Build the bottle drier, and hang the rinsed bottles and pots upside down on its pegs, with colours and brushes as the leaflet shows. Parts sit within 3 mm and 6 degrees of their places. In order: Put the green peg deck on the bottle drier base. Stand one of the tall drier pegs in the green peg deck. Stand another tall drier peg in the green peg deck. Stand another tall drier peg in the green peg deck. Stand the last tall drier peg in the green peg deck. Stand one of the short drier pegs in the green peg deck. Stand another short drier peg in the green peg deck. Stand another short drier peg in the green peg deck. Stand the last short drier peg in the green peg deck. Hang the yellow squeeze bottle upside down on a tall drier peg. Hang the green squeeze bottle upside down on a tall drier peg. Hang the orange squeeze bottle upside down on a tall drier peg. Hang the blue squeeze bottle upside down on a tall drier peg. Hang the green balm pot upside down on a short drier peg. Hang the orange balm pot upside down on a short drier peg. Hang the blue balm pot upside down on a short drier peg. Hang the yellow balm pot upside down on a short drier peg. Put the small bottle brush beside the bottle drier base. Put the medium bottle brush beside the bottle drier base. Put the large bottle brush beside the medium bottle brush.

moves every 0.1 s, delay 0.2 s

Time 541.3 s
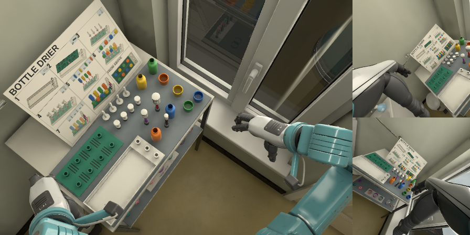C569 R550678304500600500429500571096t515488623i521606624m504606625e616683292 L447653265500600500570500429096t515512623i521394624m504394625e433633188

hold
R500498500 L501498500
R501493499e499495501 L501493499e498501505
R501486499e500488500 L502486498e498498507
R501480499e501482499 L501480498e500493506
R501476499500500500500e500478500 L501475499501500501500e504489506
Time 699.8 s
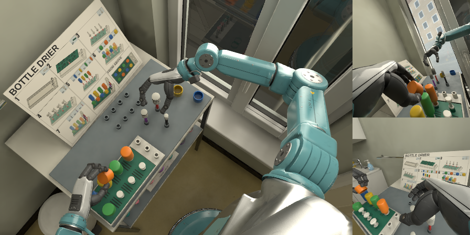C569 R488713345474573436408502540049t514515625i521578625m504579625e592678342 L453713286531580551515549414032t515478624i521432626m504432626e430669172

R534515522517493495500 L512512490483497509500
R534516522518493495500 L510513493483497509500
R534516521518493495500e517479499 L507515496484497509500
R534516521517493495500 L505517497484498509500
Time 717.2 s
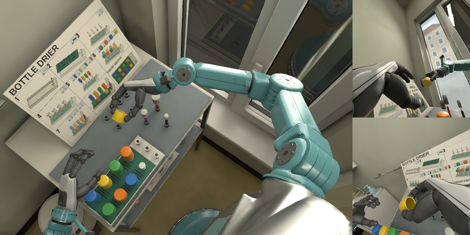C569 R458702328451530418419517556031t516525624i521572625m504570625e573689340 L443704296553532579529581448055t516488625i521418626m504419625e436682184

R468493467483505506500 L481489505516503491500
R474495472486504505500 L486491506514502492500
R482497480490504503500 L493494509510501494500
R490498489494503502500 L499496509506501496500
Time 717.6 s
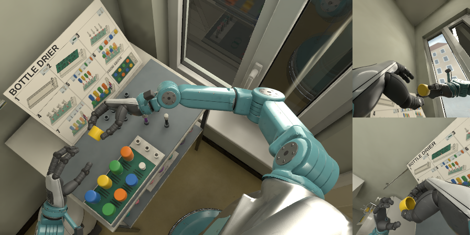C569 R446699316444507418421524556031t516525624i521572625m504570625e566696336 L436700298558509581537586464055t516488625i521418626m504419625e439685194

R496499495
hold
hold
R500500501
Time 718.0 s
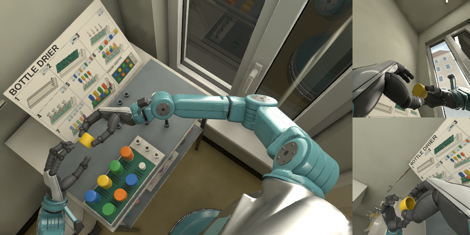C569 R442698312441499419422526557031t516525624i521572625m504570625e562699332 L435698301559500581540587470055t516488625i521418626m504419625e444687203

hold
hold
hold
L502501506502499499500t499495500i500505500m500505501
L505501511503498498500
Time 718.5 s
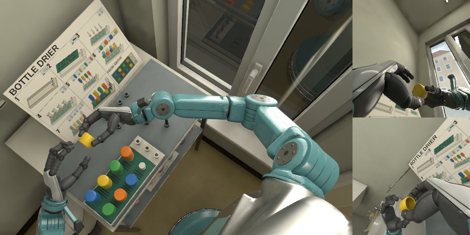C569 R442698312441500419422526557031t516525624i521572625m504570625e562699332 L435698301559500581540587470055t516488625i521418626m504419625e444687203

L509501515t500495500i500505500m500505500
L510500515t500496500i500506500m500506500
L508500512t500496500i500506500m500506500
L506500509t500496500i500507500m500506500
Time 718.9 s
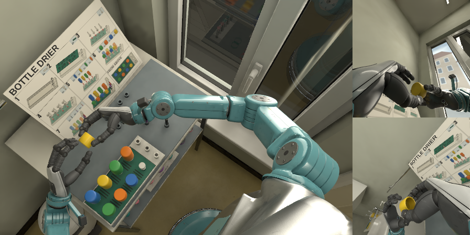C569 R442698312441500419422526557031t516525624i521572625m504570625e562699332 L437698306558497582542587473045t515483625i521424626m504424626e448688209

Lt500495500i500507500m500506500
Lt500495500i500502500m500501500
Lt500495499
Lt500497499i499505499m501503499
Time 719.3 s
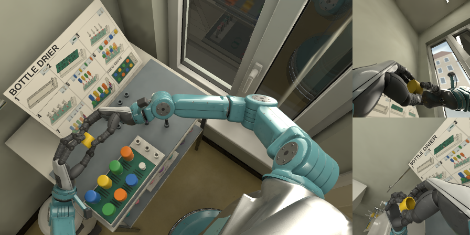C569 R442698312441500419422526557031t515525624i521572625m504570625e562699332 L439698309557497582543587473035t515479625i522430626m504430626e449688211

Lt500494498i499509498m501505498
Lt500495499
Lm500504499
Lt501494499
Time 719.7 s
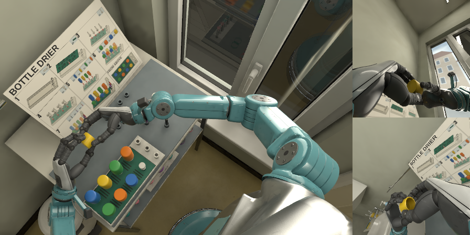C569 R442698312441500419422526557031t515525624i521572625m504570625e562699332 L439698308557497582543587473032t515478624i521431626m504431625e449688211

R500499500
Li500506499
hold
Rt501504500i500497500
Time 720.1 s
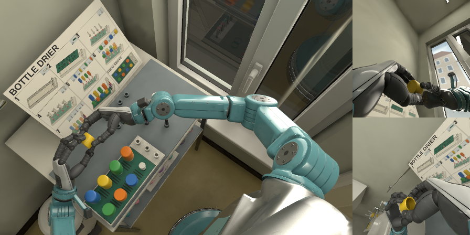C569 R442698312441500419422526557031t515525624i521572625m504570625e562699332 L439698309557497582543587474032t515478624i521431626m504431625e449688211

R500499500499500499500t499500500i500499500m500499500
Rt500499500i500501500m500501500
Rt500499500i500502500m500502500
Rt501498500i500503500m500503500
Rt501497500i500503500m500503500
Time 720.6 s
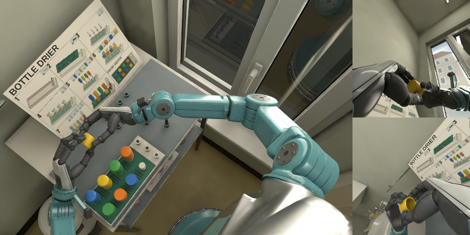C569 R442698312441500419422527557034t514523624i521573626m504571625e562699332 L439698308557497582542587473032t516478624i522431626m504431625e449688211

R503501504t501493500i500506500m500507500 L498499497
R508501510502499500500t500493500i500504500 L493498491499500501500
R514502515506498499500t500495500m500503500 L492493489495500503500
R518504514512496497500 L496486493490499506500
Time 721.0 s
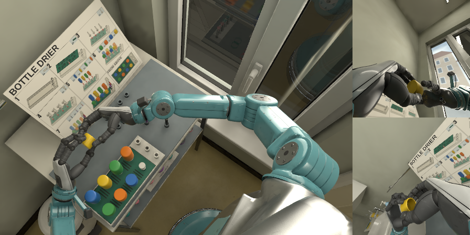C569 R443697312441499419422527556041t515520624i521576626m504576625e562699333 L439698308557497582542587473032t515479624i522432626m504432625e449688210

R521505513516495495500 L505487496486498508500
R521506512517495494500 L514498497484498509500e478482467
R521506512518494494500 L519507498483499510500e484484474
R521506511518494494500 L521511498483499510500e489487479
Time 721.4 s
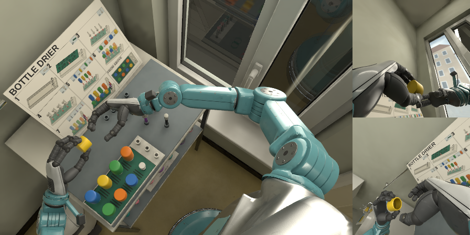C569 R450699318445514417420522556049t515515624i521579626m504579625e568694337 L438694305556512582537585463032t515479624i522432626m504432625e439684197

R521506511518494494500 L521512498483498510500
R521506511518494494500 L521512499483498510500
R521506511518494494500 L521512499483498510500
R521506511518494494500 L522512500483498509500
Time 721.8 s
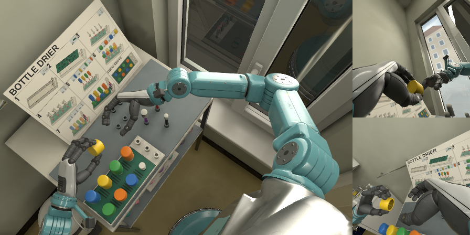C569 R459703323454540420417514555049t515515624i521579626m504579625e574686342 L446699304550539577526578443032t515479624i522432626m504432625e434678188

R521506510518494494500 L522512500483499509500
R521506510518494494500 L522512500483499510500
R520506510518495494500 L522512500484498510500
R520507510518494494500 L522512500484498510500
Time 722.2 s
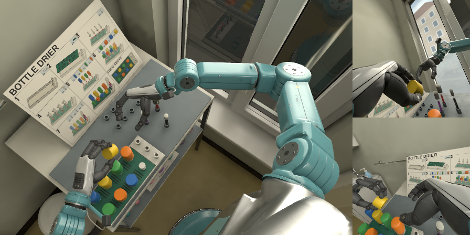C569 R470707329466566433413507550049t515515624i521579626m504579625e580677347 L456706303540566564517563424032t515479624i522432626m504432625e432674186

R521507509518494493500 L522512500483498509500
R521507510517494493500 L522513501483498509500
R521507510517495494500 L522513501483498510500
R521507509518494494500 L522514500483499510500
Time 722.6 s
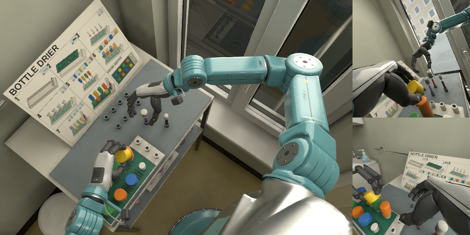C569 R478710333477582448410503544049t515515624i521579626m504579625e584672348 L464711303529582549512548413032t515479624i522432626m504432625e432673190

R521507508518494494500 L519514501483499510500
R521508509518494494500 L515517501483498509500
R518510508518495494500 L510520502483498509500
R514513506518495494500 L506523502483498510500
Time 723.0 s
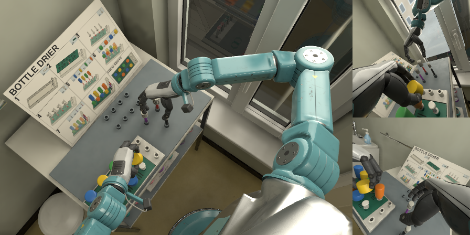C569 R488714338489595472407500536049t515515624i521579626m504579625e589664349 L473719302514596525509524403032t515479624i522432626m504432625e434669204

R509517503516495494500 L503523502485498509500e512492529
R504521500512496496500 L501522502490499506500e510497521
R501517499507497497500 L500517501495500503500
R500509499503499499500 L500509500498500501500
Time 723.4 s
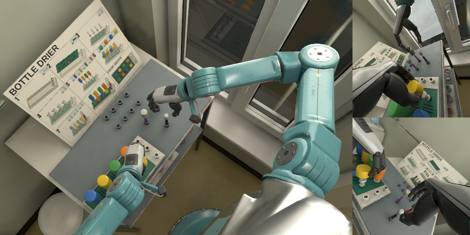C569 R494720341498600496404500529049t515515624i521579626m504579625e589666349 L475728302501600503510503401032t515479624i522432626m504432625e439667216

hold
hold
hold
hold
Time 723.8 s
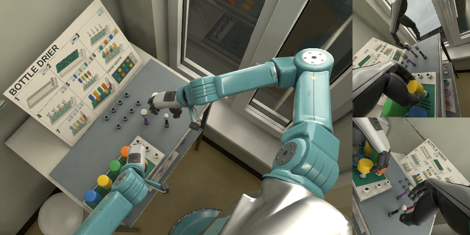C569 R494724341500600500404500528049t515515624i521579626m504579625e589668348 L475732302500600500510500400032t515479624i522432626m504432625e440667217

R500505500t500507500i500494500m500494500 L499504499504500497500
R500512500t500512500i500488500m500489500 L499509498508500495500
R499518499t500504500i500498500m500499500 L499516498
R499520500t501507499i500496499m500498499 L500519500
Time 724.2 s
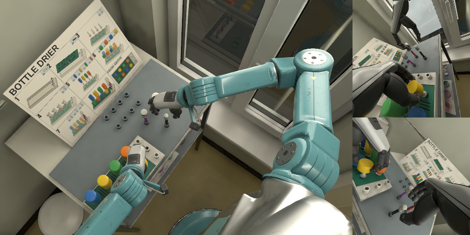C569 R494725341500600500404500528042t515518625i521576626m504576625e589668348 L475733302502600504510504401032t515479624i522432626m504432625e440668216

R500517501t500502500i500496500m500496500 L500516501
R501512500t500502500i500496500m500497500 L500509500
R500506499t500504499i500495499m500498500 L500504499
R500502500t500502500i500498500m500497500
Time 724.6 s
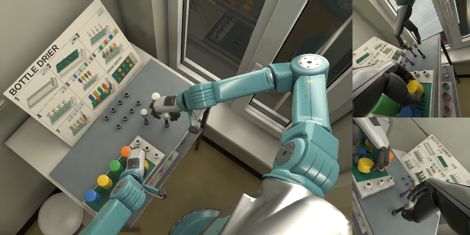C569 R494733341500600500404500528028t515525624i521568626m504569625e588672347 L475740302504600507510507401032t515479624i522432626m504432625e441675212

Rt500502500i500498500m500498500
Rt500499500i500500501
Rt500501500i500499500m500499500
Rt500504500i500495500m500495500 Lt500496500i500503500m500501500
Rt500504500i500494500 Lt500501500i500501500m500501500
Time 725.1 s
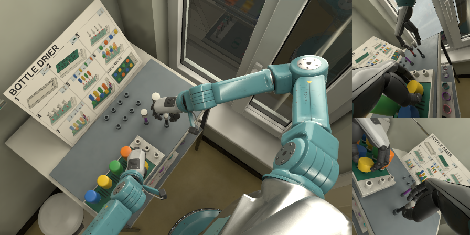C569 R494734341500600500404500528025t515527624i521566626m504568625e588672347 L475740302504600507510507401032t515479624i522432626m504432625e441675212

Rt500504500i500494500m500495500 Li500499500m500499500
Rt500503500i500494500m500495500 Lt500501500i500498500m500498500
Rt500503500i500494500m500495500 Lt500502500i500497500m500497500
Rt500503500i500494500m500495500 Lt500503500i500497500m500497500
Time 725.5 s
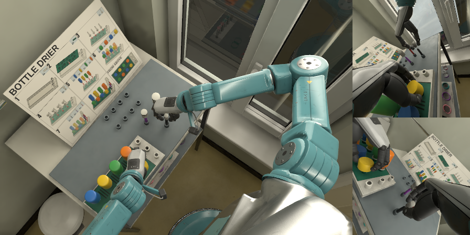C569 R494734341500600500404500528013t515532624i521559626m504561625e588672347 L475740302504600507510507401035t515481624i522431626m504431626e441675212

Rt500503501i500494500m500495500 Lt500506500i500491500m500492500
Rt500504501m500495500 Lt500503500i500493499
Rt500501500i500497499m500499500 Lt500501500
Rt500504498i499497498m500499499
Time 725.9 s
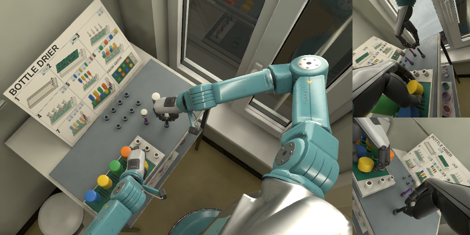C569 R494733341500600500404500528006t515534625i521553626m504556626e588672347 L475740302504600507510507401047t515485624i522423626m504424626e441675212

R500497500 L500496500i499500500
R500491500i500499499 L500488500
R500481500t500503499 L500476500e493485501
R500473500 L500464500e491477501
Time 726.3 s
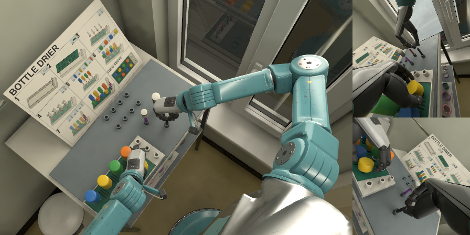C569 R494732341500600500404500528005t515534624i521552625m504556626e588672347 L475738302504600507510507401048t515484624i521422625m504422626e440674212

R498472493 L494460497e488473497
R494476480 L485465493
R491484467500499499500 L474475487498501501500
R488490458e477522498 L464484482497501501500
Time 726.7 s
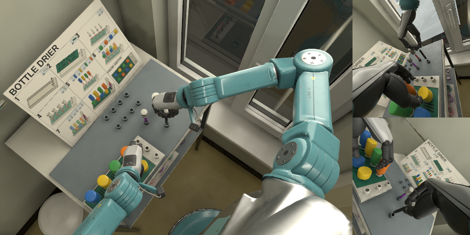C569 R493722339500600500404500528005t515534624i521552625m504557626e588668348 L473725301504600508510507401047t515484624i521422625m504422626e437666212

R487496453500499500500 L459490480497501501500
R486497452 L457492479497502502500
R489501460 L458492480497502502500
R493506474 L462493481497501501500e492483478
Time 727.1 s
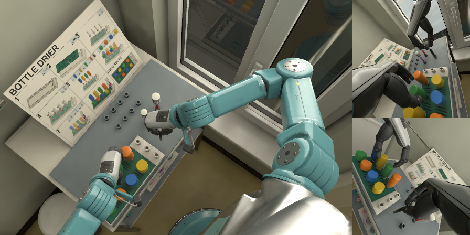C569 R488719319500600500404500527005t515534624i521552625m504557626e576680346 L456718293502600504508503400047t515484624i521422625m504422626e429656200

R497509486 L470494485498500501500
R499506494 L480496490499500501500
R499502499500499500500 L489498495
L495499498
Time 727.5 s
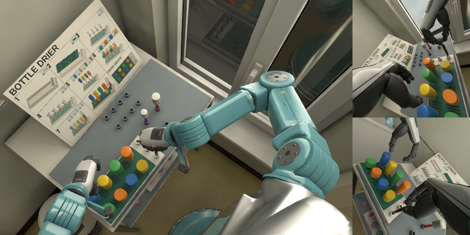C569 R486721312500600500404500527005t515534624i521552625m504557626e571686343 L443715286500600501507501400047t515484624i521422625m504422626e427652194

hold
hold
hold
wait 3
R501501501
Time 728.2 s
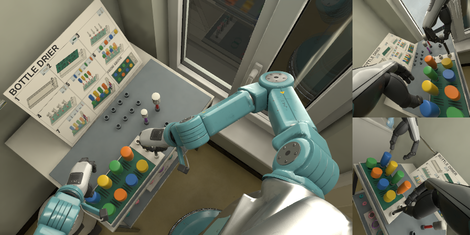C569 R485721312500600500403500526005t515534624i521552625m504557626e571686343 L441715285500600501507501400047t515484624i521422625m504422626e427651192

R500503502
R500504502
R500505501
R500505501
R500505500
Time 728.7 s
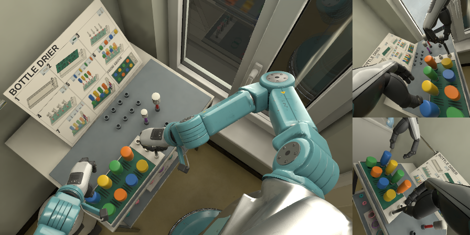C569 R486722312500600500403500526005t515534624i521552625m504557626e571686343 L441715286500600501507501400047t515484624i521422625m504422626e427651192

R500504500
hold
hold
hold
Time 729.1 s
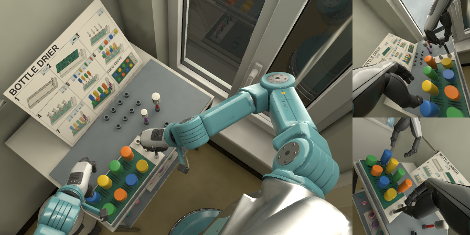C569 R485724312500600500403500526005t515534624i521552625m504557626e572686342 L441715286500600501507501400047t515484624i521422625m504422626e427651192

hold
R500505499502500500500
R500510497503500499500
R499511497503500499500
R499509498503500500500
R500506499
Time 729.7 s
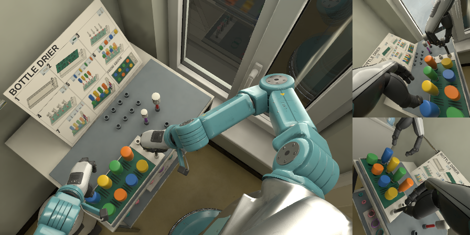C569 R486726312501600502403500526005t515534624i521552625m504557626e572688341 L442715286500600501507501400047t515484624i521422625m504422626e427651192

hold
hold
R500500500
hold
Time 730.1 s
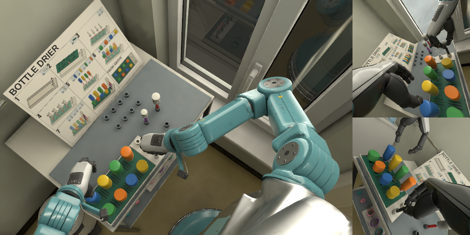C569 R485729311501600505403499526005t515534624i521552625m504557626e571689340 L441715286500600501507501400047t515484624i521422625m504422626e427651192

R500500500500501500500t500502499i500499500
Rt500501500i500499500m500499500
R500500500500501500500t500499500i500501500m500501500
Rt500498500i500502500m500502500
Rt500497500i500503500m500503500
Rt500497500i500504500m500503500
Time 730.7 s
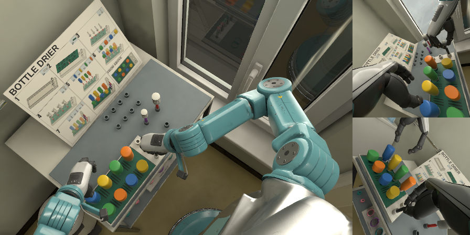C569 R485729311501600505404499527006t515534624i522553625m504557626e571690340 L441715286500600501507501400047t515484624i521422625m504422626e427651192

R500495500t500492500i500512500m500509500
R500486500500499500500t500491500i500514500m500511500
R499475503t500494500
R498466507499500500500
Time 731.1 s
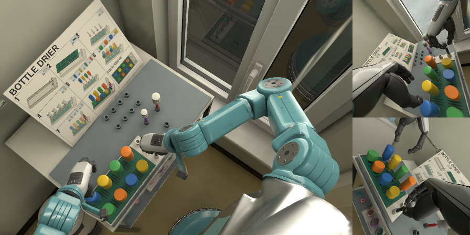C569 R485728311501600505404499527015t515530624i522558625m504562626e571690340 L441715286500600501507501400047t515484624i521422625m504422626e427651192

R494470519
R489483535498500500500m501500499
R486494547498501500500
R485498551498501500500
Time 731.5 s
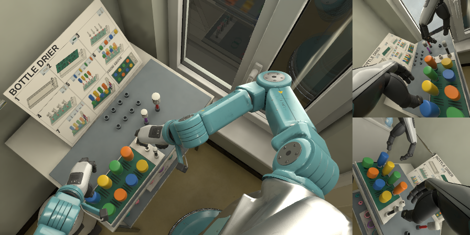C569 R484716315500600504404499527031t515524624i522569625m504570626e569685344 L441715285500600501507501400047t515484624i521422625m504422626e427651192

R486502549
R487506546499500501500
R490512534499501501500
R495519516
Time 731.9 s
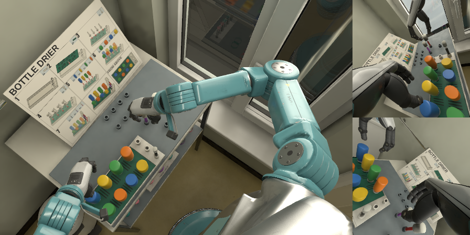C569 R478715335501600501404500527031t515524624i522569625m505570625e571679347 L441715286500600501507501400047t515484624i521422625m504422626e427651192

R499519503500500500500
hold
R500503500
hold
